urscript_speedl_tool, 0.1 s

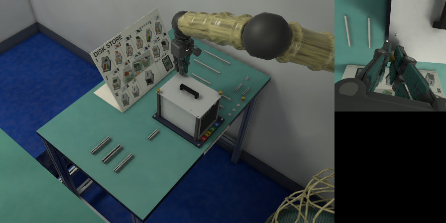R 61 999 1064, 0 100 0, -78 0 -62, 9. Base. Camera 1187, 0 77 64, 100 0 0

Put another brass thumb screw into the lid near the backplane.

speedl(in_tool([0.000, 0.000, 0.000, 0.00, 0.00, -0.34]), a=5)
rq_move(236)
set_base([0.000, 0.000, 0.00])
